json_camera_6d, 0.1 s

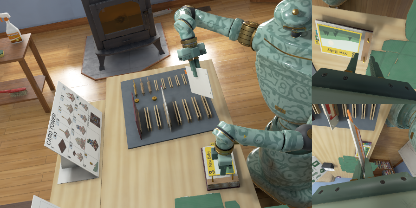R 174 -129 1485, 26 93 26, 90 -33 28, 6. L 259 251 1365, 8 71 70, -2 70 -71, 33. Base. Camera 1257, -16 -72 -67
{"right": {"position": [0.174, -0.129, 1.485], "rotation": [-0.343, -0.160, 0.925, 0.902, -0.332, 0.277], "gripper": 0.006}, "left": {"position": [0.259, 0.251, 1.365], "rotation": [0.997, -0.045, -0.066, -0.016, 0.701, -0.713], "gripper": 0.033}, "base": [0.000, 0.000, 0.000]}

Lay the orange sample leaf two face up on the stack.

{"right": {"position": [0.177, -0.126, 1.430], "rotation": [-0.401, 0.077, 0.913, 0.856, -0.324, 0.403], "gripper": 0.000}, "left": {"position": [0.256, 0.230, 1.359], "rotation": [0.991, 0.133, 0.011, -0.093, 0.745, -0.660], "gripper": 0.033}, "base": [0.000, 0.000, 0.000]}
